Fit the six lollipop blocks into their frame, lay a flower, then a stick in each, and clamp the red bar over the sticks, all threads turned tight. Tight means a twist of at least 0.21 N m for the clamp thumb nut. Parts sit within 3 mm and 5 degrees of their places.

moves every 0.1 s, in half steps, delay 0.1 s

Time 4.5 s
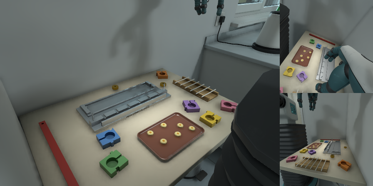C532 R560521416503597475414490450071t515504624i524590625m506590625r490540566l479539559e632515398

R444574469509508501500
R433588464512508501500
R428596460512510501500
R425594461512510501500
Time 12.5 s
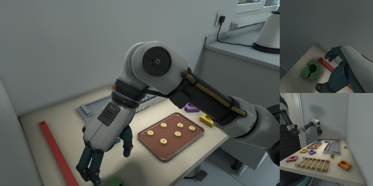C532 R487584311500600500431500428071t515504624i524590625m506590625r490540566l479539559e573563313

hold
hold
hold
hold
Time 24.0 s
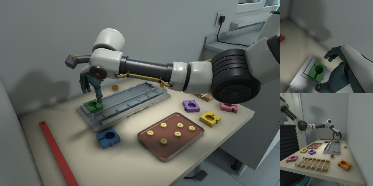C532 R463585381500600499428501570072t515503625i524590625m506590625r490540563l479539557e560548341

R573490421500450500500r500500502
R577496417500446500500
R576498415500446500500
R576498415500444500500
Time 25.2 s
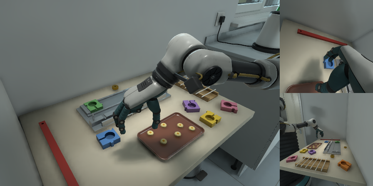C532 R502584339499600500402499483072t515503625i524590625m506590625r490540566l479539559e604549356

hold
hold
hold
R497498496
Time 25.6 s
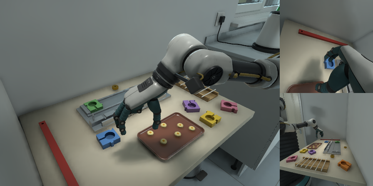C532 R501584339499600500402499483072t515503625i524590625m506590625r490540566l479539559e603548356

hold
hold
hold
B499499497
B494496487
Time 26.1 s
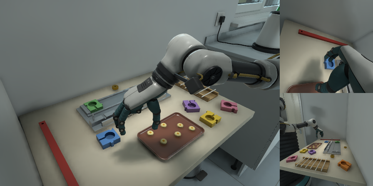C532 R501584339499600500401499483072t515503625i524590625m506590625r490540566l479539559e603549355

B488492472
B481487457
R507496502 B475483444
B470480434
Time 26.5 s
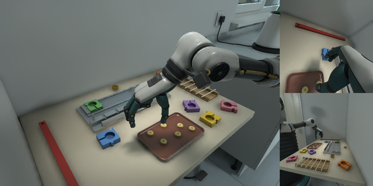C532 R514584351500600500400500492072t515503625i524590625m506590625r490540566l479539559e621548360

B467479428
B466479424
B466479423
B467479425
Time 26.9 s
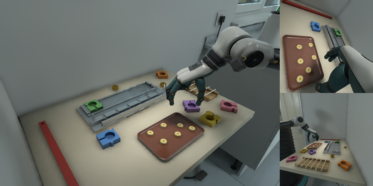C532 R549584377500600500401500513072t515503625i524590625m506590625r490540566l479539559e655549361

B470481433
B474483442
B480486454
B486490467
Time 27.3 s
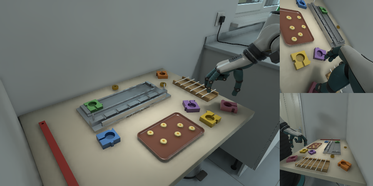C532 R583584392499600500405499531072t515503625i524590625m506590625r490540566l479539559e682549358

B493495482
hold
hold
hold
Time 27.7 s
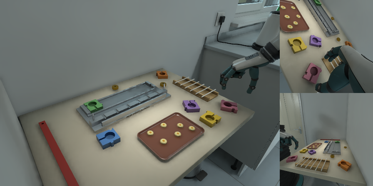C532 R591584394499600500406499535072t515503625i524590625m506590625r490540566l479539559e687550356

hold
R504498499
hold
hold
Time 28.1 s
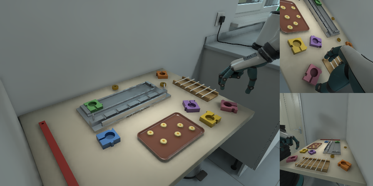C532 R591584395500600500406500535072t515503625i524590625m506590625r490540566l479539559e687549357

hold
hold
hold
R494524497
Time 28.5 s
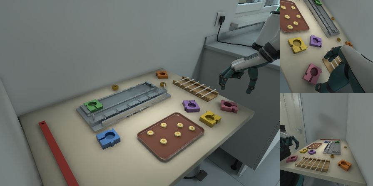C532 R591584394500600500406499535072t515503625i524590625m506590625r490540566l479539559e687549357

R492550497
R493562495
R494556497501498499500
R497536497
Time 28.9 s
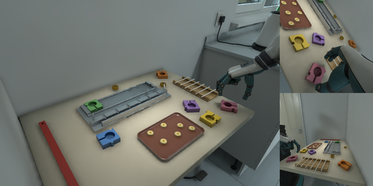C532 R590594394500600500406500535072t515503625i524590625m506590625r490540566l479539559e683555349

hold
hold
hold
hold
R500516500t500504500i500495500m500495500
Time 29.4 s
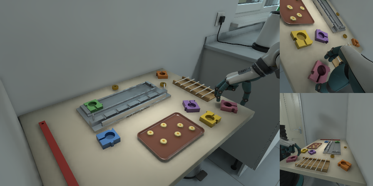C532 R590597394500600501406500534072t515503625i524590625m506590625r490540566l479539559e682555348

R500532500
R499528499t500504500i500495500m500495500
R499508499t500504500i500495500m500495500
Rt500504500i500495500m500495500
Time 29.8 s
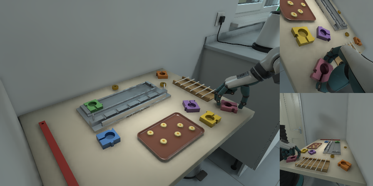C532 R590602394500600501406500534062t515507625i524585625m506585625r490540566l479539559e681557346

Ri500495500m500495500
Rt500504500i500495500m500495500
Rt500499500i500499500m500499500
Rt500508500i499497500m500497499
Rt501517498i499494499m500493498r500500497l500500498
